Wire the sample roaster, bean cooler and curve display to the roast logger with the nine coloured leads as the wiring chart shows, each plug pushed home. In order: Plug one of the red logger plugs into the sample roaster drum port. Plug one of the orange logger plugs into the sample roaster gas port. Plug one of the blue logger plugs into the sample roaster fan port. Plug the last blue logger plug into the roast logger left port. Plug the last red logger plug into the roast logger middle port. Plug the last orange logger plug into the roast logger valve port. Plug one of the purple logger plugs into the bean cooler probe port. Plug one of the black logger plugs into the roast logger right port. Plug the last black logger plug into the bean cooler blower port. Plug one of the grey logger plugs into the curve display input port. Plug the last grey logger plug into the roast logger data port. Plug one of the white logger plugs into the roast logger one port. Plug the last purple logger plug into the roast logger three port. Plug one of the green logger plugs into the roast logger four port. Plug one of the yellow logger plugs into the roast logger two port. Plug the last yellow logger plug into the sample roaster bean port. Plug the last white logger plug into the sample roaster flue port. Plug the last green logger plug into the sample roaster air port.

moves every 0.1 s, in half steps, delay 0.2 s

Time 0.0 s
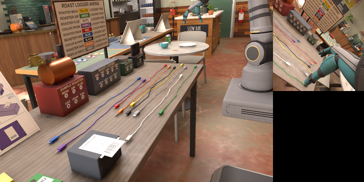C522 R579531579500600500412500548080t513490603i518589604m503590605e622495494

hold
R499494502
R499482502e500482500
R499464502e500464500
R500448500e500448500
R500436500e499446502
R500438500e500446500
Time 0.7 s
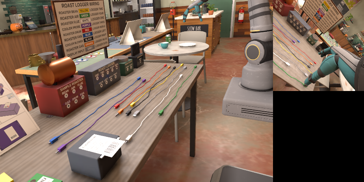C522 R579527579500600500412500548080t513490603i518589604m503590605e622490494

R499440502e499446502
R499444502e500446500
R499446502e500446500
R500454500e501446498
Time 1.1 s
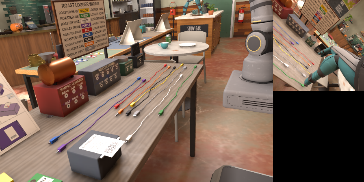C522 R579517579500600500412500548080t513490603i518589604m503590605e622481494

R500470500e501454498
hold
hold
R499498502
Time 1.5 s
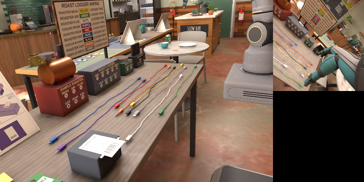C522 R579510579500600500412500548080t513490603i518589604m503590605e622473494

hold
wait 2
R499500502500502500500
R505504506500508500500
R515510517498518499500
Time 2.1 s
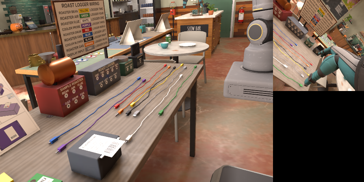C522 R579509579500600500412500548080t513490603i518589604m503590605e622473494

R528518529500530497500
R541526542500544497500
R553532553502556497500
R568536562504568498500
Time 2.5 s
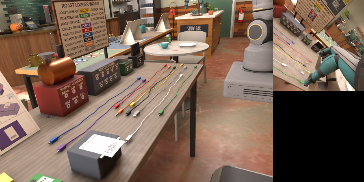C522 R583512583501600500421501561080t513490603i518589604m503590605e622473494

R579538571509578502500e512500501
R590536577515584507500e514500501
R599532578523588510500e516498499
R602526578531586516500e512498497
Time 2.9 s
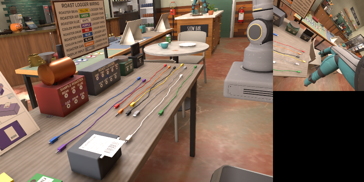C522 R596518594501600502453498588080t513490603i518589604m503590605e623473495

R598518575537580524500e512498497
R592508571546570532500e512498497
R577498564552558540500e514498495
R554486554558540547500e514500495
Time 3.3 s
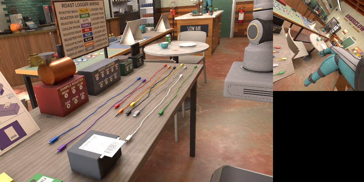C522 R612522608494597522499478597080t513490603i518589604m503590605e626473494

R520474543561518552500e512500497
R480460530561490552500e510500500
R436452514557460544500e508502509
R403452499555432527500
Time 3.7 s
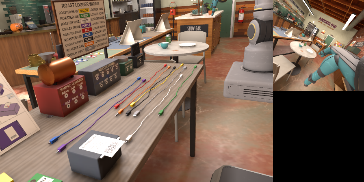C522 R617518617475580555524450583080t513490603i518589604m503590605e628473494

R383464486552414505500
R383486478549404482500
R397520474548400464500
R423558472544400456500
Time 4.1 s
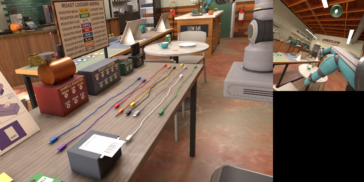C522 R599511616444559558495428569080t513490603i518589604m503590605e629474499

R454594468536406452500e510552596
R481614463527416455500
R502620458518426461500
R513612457510436467500
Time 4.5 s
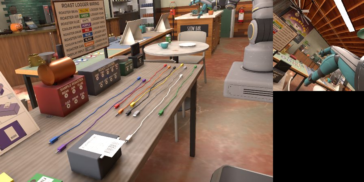C522 R589523610434565538446424536080t513490603i518589604m503590605e631482514

R520596460505446474500
R521576466502458481500
R517554475500470487500
R509532484499482492500
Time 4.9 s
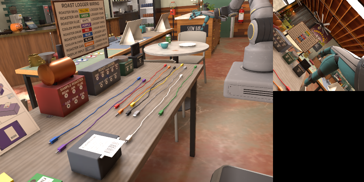C522 R592541602436575518426434510080t513490603i518589604m503590605e633489523

hold
R500506497
hold
R500500500
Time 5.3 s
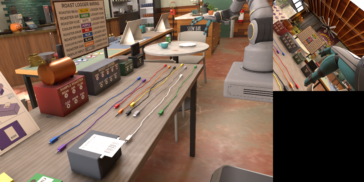C522 R593545600437576514423436506080t513490603i518589604m503590605e633492526

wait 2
Rm500497500
Ri498500500m500480498
Ri496500500m500457483
Ri495500500m501452463
Rm502468462
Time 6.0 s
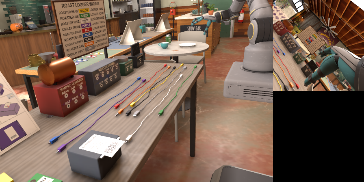C522 R593545600437577514423436506080t513490603i517589604m503579605e633492526

Rm502487475
hold
Rm500499495
Rt500501501i500498501
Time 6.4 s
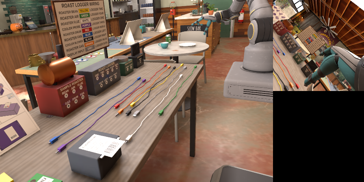C522 R593545600437577514423436506060t513490603i513587604m505537566e633492526

R495506496497500498500t500507501i500493501
R489516491491502496500t500511501i500488501
R482532484484504491500t500512501i500488500
R474546478477504487500i500490500
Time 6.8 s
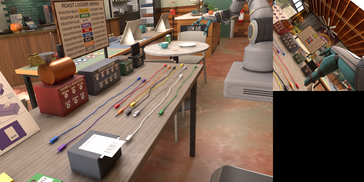C522 R593545600438577513423436506055t513492604i513583606m505537563e633492526

R466558472471506485500t500507500i500489500
R461568465465506483500t500504498i500488500
R458574463460508480500t500507499i500489500
R456578462460508477500t500509500i500495500
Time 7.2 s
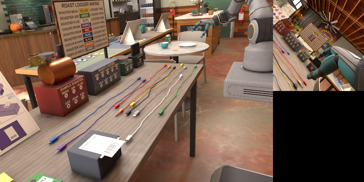C522 R589553596443582504419443517036t513504605i513569606m505537562e629491525

R456580462460508477500t500510500i500495500
R455582460460508477500t500511500
R455582460459508478500t500501499i500495499
R458582460459508478500t501513497i502484495m500500498
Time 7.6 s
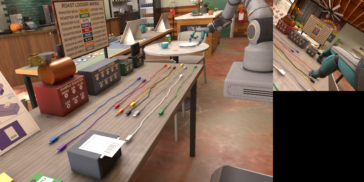C522 R582566589454588487414459532022t513513605i513560606m505537562e624492526

R459582461459508478500t500502500i500499500m501500500
R458580463461508478500t500509499i501493499
R461572465465506480500t499497501i499508502m500500501
R466564469469506481500t499499501
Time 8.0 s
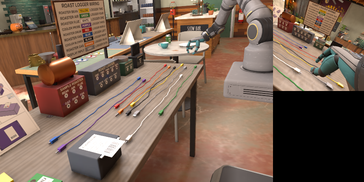C522 R576580582463587467412479543010t514522604i514552604m505537562e618497529

R474552475475504486500
R479538481481504488500e487520510
R487524490e495512506
hold
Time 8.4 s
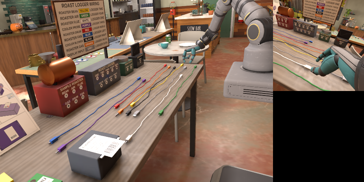C522 R570591576471583453412496548014t513520605i513557605m505537562e613501531

hold
R498500499
hold
hold
B500501500
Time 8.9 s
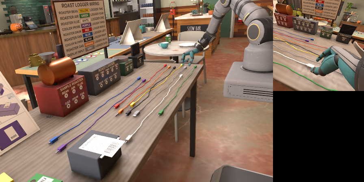C522 R569593575472582451413500549014t513520605i513558605m505537562e613502532

B502506500
B506514501
B509524502
B512532503
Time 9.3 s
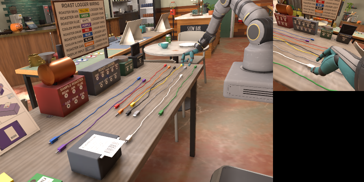C522 R567593574472582450413500549014t513520605i513558605m505537562e611502530

B515540503
B518547503
B520553504
B521558505
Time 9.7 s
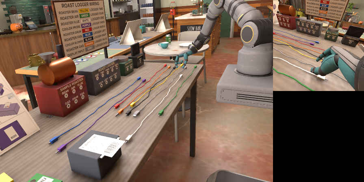C522 R553593562472582450412500548014t513520605i513558605m505537562e598502519

B523562505
B524565505
B525567505
B525568505
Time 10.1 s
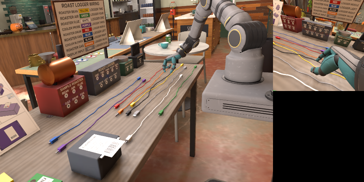C522 R531593543473582450412500547014t513520605i513558605m505537562e576502500

B525567505
B525565505
B524562505
B522559504
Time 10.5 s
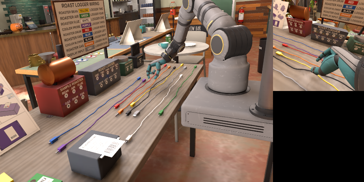C522 R504593519474582450411500545014t513520605i513558605m505537562e553502480

B519553504
B517547503
B515540503
B512532502
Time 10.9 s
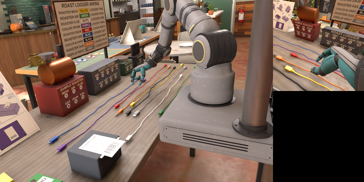C522 R488593503475582449410500545014t513520605i513558605m505537562e535502463

B509523502
B506515501
hold
hold
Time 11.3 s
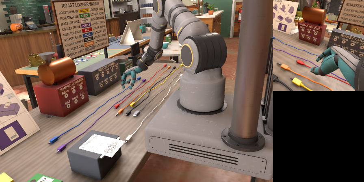C522 R479593495475582449410500544014t513520605i513558605m505537562e526502455

hold
hold
hold
R489504491
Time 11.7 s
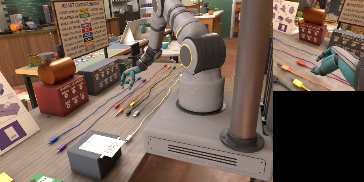C522 R480593495475582449410500544014t513520605i513558605m505537562e526502455

R479512481
R463520466500498500500
R453530456
R454542452
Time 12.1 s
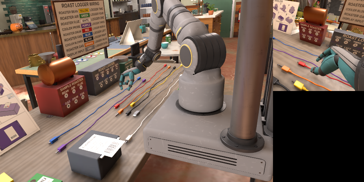C522 R477595493475582449410500544014t513520605i513558605m505537562e525502454

R460552454
R474556462498500499500
R482550471
R487542477
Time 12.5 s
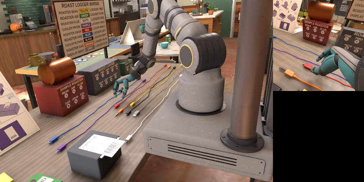C522 R470602485475582449410500543014t513521605i513558605m505537562e522504454

R491534486
R494522491
hold
hold
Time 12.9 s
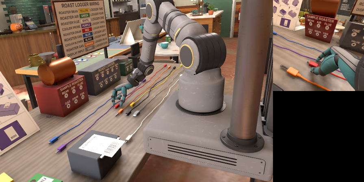C522 R468609482476582448410500543014t513521605i513558605m505537562e520508456

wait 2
R500500500t500507499i500496500
R500502500
Rt500506500
R500502500t500504500i500496500
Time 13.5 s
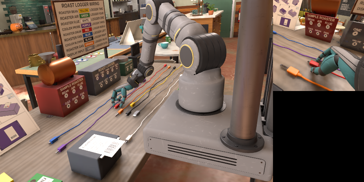C522 R468609482476582448410500543011t513523605i513556605m505537562e520508456

Rt500503500i500496500
Rt500504500i500496500
R500498500t500501500i499500500
R500494500t500505498i500495498
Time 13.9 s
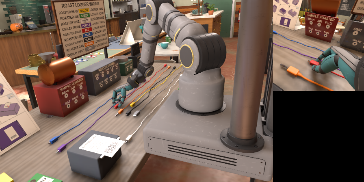C522 R468610482476582448410500543004t513528605i513552605m505537562e520508456

R500480500t501510497i502490497m500500497
R500464500t501513495i502487495
R498438499
R497420500500504503500i502488496m500500497
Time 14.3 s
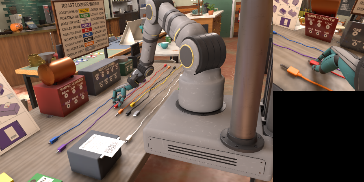C522 R468608482476582448410500543002t513529604i513551605m505537561e520506455

R490418497499516504500
R484432495501530506500m500500497
R476458492501540508500m500500497e520454470
R474480491501544508500e519468479
